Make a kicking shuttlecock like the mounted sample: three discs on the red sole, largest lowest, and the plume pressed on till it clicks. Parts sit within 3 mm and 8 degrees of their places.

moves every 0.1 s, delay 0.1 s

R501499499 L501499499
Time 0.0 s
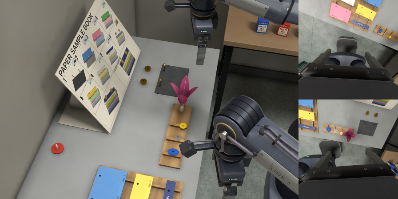C551 R536703462500600500494500600110e608659436 L543703354500600500494500600110e601657304

R501497499 L501497499
R501491499e500492500 L501491499e500492500
R501482499e500483500 L501483499e500483500
R501475499e500477500 L501476499e500477500
R502472499e499477500 L502472499e500477501
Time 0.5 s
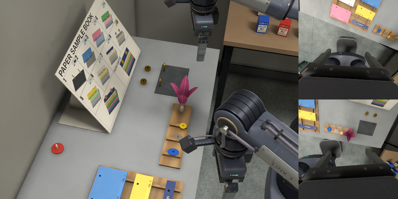C551 R536697462500600500494500600110e608654436 L543696355500600500494500600110e601652304

R501473499e499478500 L501473499e500478501
R501475499e499478500 L501476499e500478500
R501478499e499478499 L501479499e500479499
R501478499e500478499 L501478499e500478499
R501479499e500479500 L501478499e500479500
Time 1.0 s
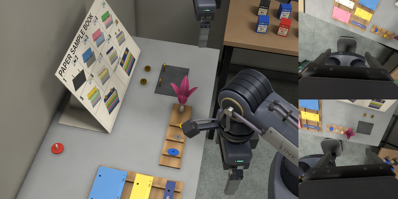C551 R536684462500600500494500600110e608642436 L543684355500600500494500600110e601640304

R502481499e501479500 L501482499e500479499
R502488499e502482500 L501489499e501482499
Le501491499
hold
hold
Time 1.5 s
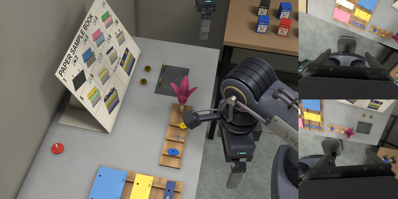C551 R536680462500600500494500600110e608635436 L543679355500600500494500600110e601633304

R501498499
hold
L502499499 B503500498
B513500491
B527501482
B540501473
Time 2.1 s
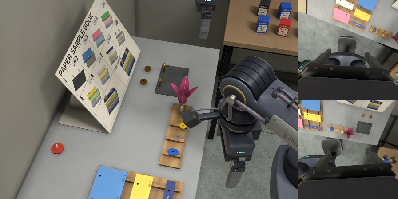C551 R535679463500600500496500600110e605635436 L540678356500600500495500600110e595633304

B551501466
B559500460
B564500457
B563500457
B560501460
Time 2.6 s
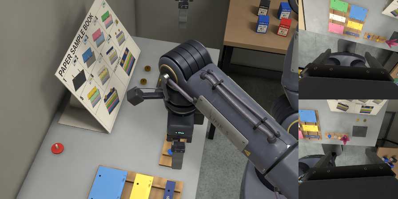C551 R522680474500600500507500600110e590635438 L514679366500600500507500600110e565633308

B554501464
B545501469
B532500478
B519500487
hold
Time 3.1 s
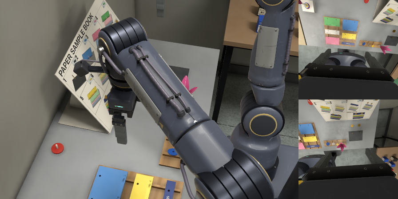C551 R511680486500600500520500598110e575635442 L490679380500600500519500598110e534633316

hold
L501499498
hold
hold
hold
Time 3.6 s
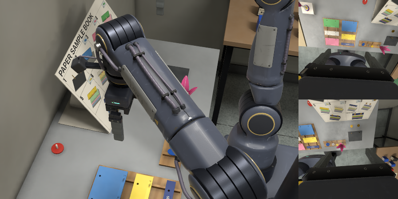C551 R511679486500600500520500598110e574635442 L489679381500600500520500598110e532633317

hold
R504501489500505500497 L504509505502505501496
R507504479500511500492 L506520511503510501491
R509506471500516500500 L508528516504515502500
R510507468500518500496 L509531519505517502486
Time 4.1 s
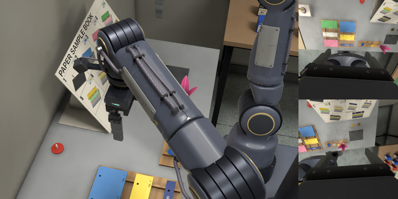C551 R512681483500600500527500596102e577635441 L490683383499600502527498596110e532633317

R511508467500519500500 L509532520506518502500
R511509466500520500495 L509533521506518502496
R511509467500520500500 L510532520506518503500
R510510468500520500496 L510531520506519503495
R510510468500520500500 L509531520506519502500
